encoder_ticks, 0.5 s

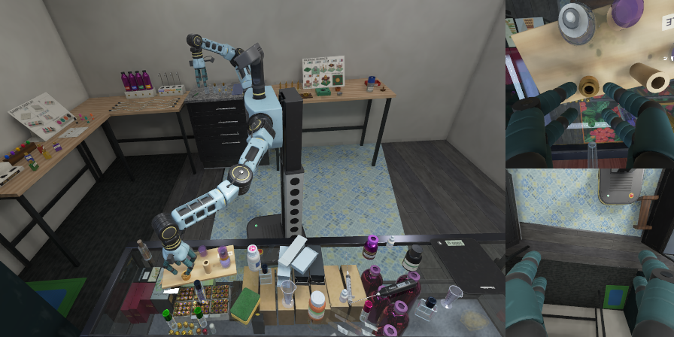R joints 169 57 -131 98 -49 115 125, 352 -317 1337, 0 0 -100, 0 100 0, 112, tips 19 -66 131, 19 66 131, -19 66 131, -19 -66 131. L joints 56 66 -40 40 -113 91 137, 434 664 972, 0 1 -100, -98 19 1, 30, tips 19 23 131, 19 -23 131, -19 -23 131, -19 23 131. Torso joints 761. Base. Camera 161 1226 1786, -3 -81 -59, -99 9 -8
3975,2696,560,3159,1495,3360,3472,112,19,-66,131,19,66,131,-19,66,131,-19,-66,131,2690,2799,1589,2504,765,3088,3607,30,19,23,131,19,-23,131,-19,-23,131,-19,23,131,761,0,0,2048

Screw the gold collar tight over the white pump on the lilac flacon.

3974,2696,560,3159,1495,3360,3472,112,19,-66,131,19,66,131,-19,66,131,-19,-66,131,2653,2768,1585,2458,775,3025,3591,30,19,23,131,19,-23,131,-19,-23,131,-19,23,131,761,0,0,2048
